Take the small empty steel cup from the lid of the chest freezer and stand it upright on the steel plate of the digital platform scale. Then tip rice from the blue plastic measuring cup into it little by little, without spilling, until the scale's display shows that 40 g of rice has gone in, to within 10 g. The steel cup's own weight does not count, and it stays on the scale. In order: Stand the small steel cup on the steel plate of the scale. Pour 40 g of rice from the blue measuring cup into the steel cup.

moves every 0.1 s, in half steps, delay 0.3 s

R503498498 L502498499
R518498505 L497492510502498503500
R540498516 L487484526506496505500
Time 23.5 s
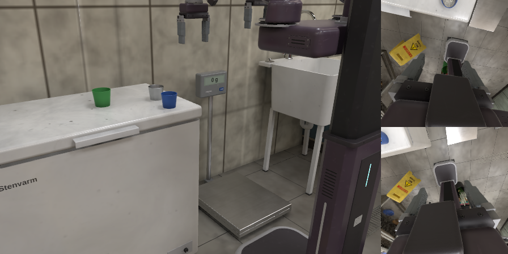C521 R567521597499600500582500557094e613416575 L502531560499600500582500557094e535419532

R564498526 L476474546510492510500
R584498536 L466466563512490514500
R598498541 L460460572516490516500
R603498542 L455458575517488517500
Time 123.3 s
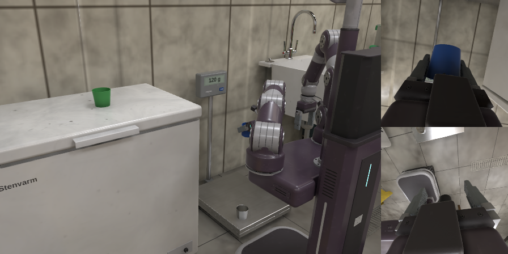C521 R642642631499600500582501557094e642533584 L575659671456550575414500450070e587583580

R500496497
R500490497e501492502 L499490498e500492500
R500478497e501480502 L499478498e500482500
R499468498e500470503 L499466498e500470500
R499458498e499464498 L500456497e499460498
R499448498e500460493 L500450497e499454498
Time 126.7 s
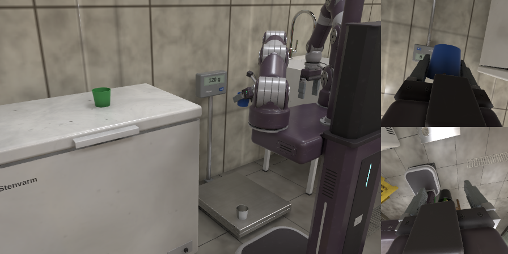C521 R642603631499600500582501557094e642494584 L564614663454552572416500446070e582534577

L422452438496486498500
L422452435496486498500
L425454431497484500500
L427458427498482501500
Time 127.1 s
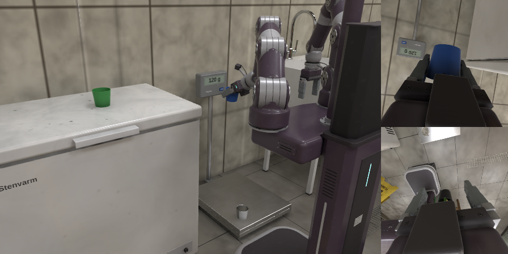C521 R642603631499600500582501557094e642494584 L547604651449555566421500439070e573520570

L425460425498482501500
L422462428500484500500
L419464430500484500500
L417466434500484500500
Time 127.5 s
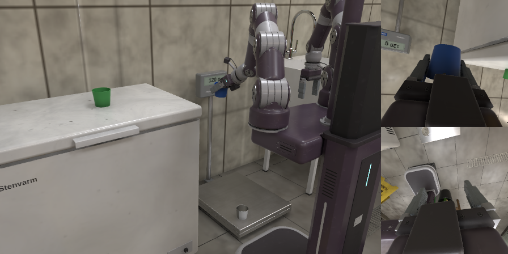C521 R642603631499600500582501557094e642494584 L530594636443556560428500431070e565509560

L415466438500486500500
L413468439498486501500
L411468440498486501500
L411470443500488500500
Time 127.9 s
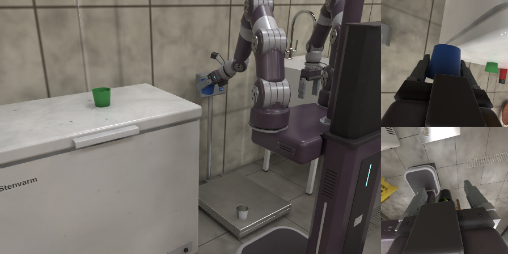C521 R642603631499600500582501557094e642494584 L513587621437556553436501423070e558501549

L410476441500488500500
L410484441501488502500
L412502444501488502500
L417520448500488500500
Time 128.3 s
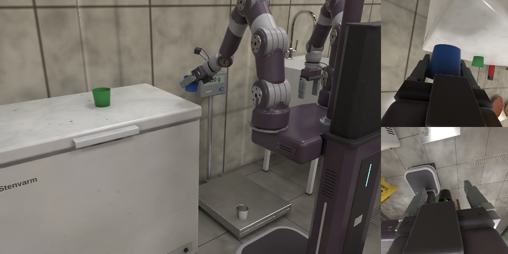C521 R642602631499600500582501557094e642494584 L493581609433557547443500418070e552497540

L437540459500490500500
L460552472
L480550485500496503500e470528526
L491540491e477522526
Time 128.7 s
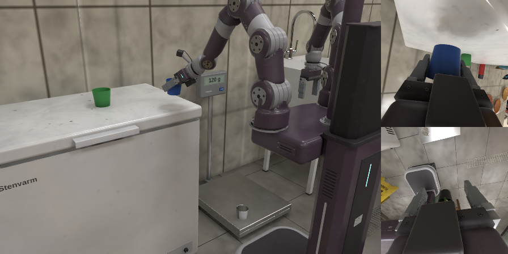C521 R642602631499600500582501557094e642494584 L475583597429557542449500414070e544498536

L498528494e485514513
L500514497e493510507
L502504499e498504504
R500498497 Le498502501
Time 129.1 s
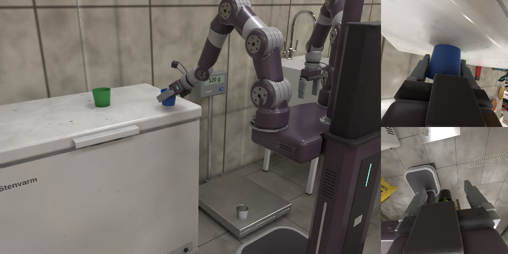C521 R642602631499600500582501557094e642494584 L471594595428556540451500413070e537503541

hold
L500498497
hold
hold
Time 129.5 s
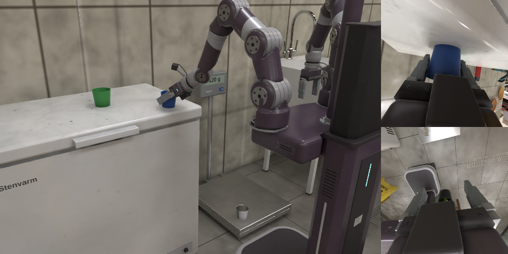C521 R641602631499600500582501557094e642494584 L471595595428556540451500413070e536505542

hold
L502498496
hold
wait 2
L500498497500500500524
